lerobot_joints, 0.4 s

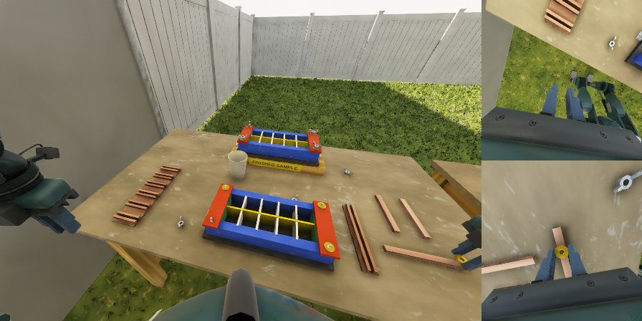R joints 97 98 -117 85 -89 70 -89, 299 -619 47, 1 1 -100, -97 24 -1, 25. L joints 124 93 -111 131 -83 101 39, 297 369 215, 0 0 -100, -1 -100 0, 17. Torso joints 455. Base. Head 0 38. Camera 116 0 533, 79 0 -62, 0 -100 0
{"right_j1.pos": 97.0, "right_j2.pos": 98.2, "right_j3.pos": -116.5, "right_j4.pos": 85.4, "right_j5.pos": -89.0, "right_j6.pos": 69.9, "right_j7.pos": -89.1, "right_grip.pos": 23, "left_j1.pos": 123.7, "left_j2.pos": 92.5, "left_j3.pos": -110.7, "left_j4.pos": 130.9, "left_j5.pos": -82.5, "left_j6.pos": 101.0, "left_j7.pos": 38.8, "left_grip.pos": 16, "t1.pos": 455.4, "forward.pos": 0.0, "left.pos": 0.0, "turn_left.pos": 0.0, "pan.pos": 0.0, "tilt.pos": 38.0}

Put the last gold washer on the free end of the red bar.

{"right_j1.pos": 101.5, "right_j2.pos": 100.0, "right_j3.pos": -115.8, "right_j4.pos": 104.1, "right_j5.pos": -95.0, "right_j6.pos": 75.7, "right_j7.pos": -71.3, "right_grip.pos": 0, "left_j1.pos": 123.6, "left_j2.pos": 92.6, "left_j3.pos": -110.9, "left_j4.pos": 130.9, "left_j5.pos": -82.7, "left_j6.pos": 100.8, "left_j7.pos": 38.8, "left_grip.pos": 16, "t1.pos": 456.6, "forward.pos": 0.0, "left.pos": -0.1, "turn_left.pos": 0.0, "pan.pos": 0.0, "tilt.pos": 38.0}
